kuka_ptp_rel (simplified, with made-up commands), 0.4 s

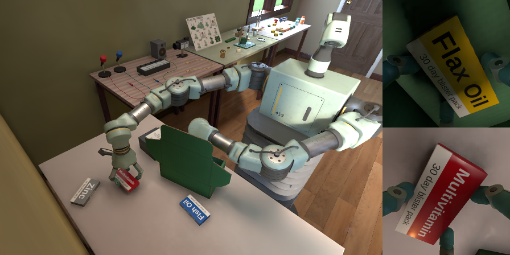R joints 89 29 -105 38 -106 95 -24, 656 -363 44, 0 0 -100, -100 -5 0, 64, tips 0 -46 147, 32 19 146, -32 19 146. L joints 76 -18 -89 68 -139 109 68, 419 -205 20, 0 0 -100, 96 29 0, 71, tips 0 50 147, 35 -19 147, -35 -20 146. Torso joints 322. Base. Camera 883 187 763, -56 -53 -64, -71 71 4

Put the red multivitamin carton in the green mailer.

R: PTP_REL {A1 7.66, A2 15.59, A3 -2.01, A4 22.16, A5 -2.74, A6 2.12, A7 2.01}
R: GRIP(49.4)
R: SET_thumb({thumb_x 0.0, thumb_y -1.2, thumb_z 0.3})
L: PTP_REL {A1 6.35, A2 0.55, A3 2.58, A4 3.47, A5 3.26, A6 4.63, A7 -0.30}
L: GRIP(104.5)
L: SET_thumb({thumb_x 0.0, thumb_y 8.5, thumb_z 0.2})
L: SET_index({index_x 14.6, index_y -10.0, index_z 0.3})
L: SET_middle({middle_x -14.9, middle_y -9.2, middle_z 0.0})
